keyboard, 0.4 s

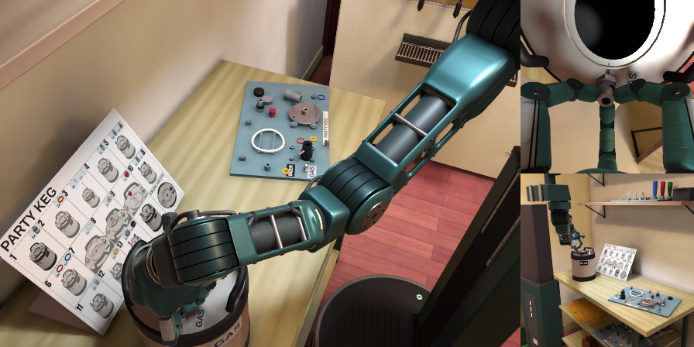R -125 653 309, 0 100 1, 89 0 -45, 12, tips 0 -19 137, 14 8 136, -7 4 135. Base. Camera 1705, 0 73 68, 100 0 0

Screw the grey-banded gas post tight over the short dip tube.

> e8 x12 index 0 -1 0
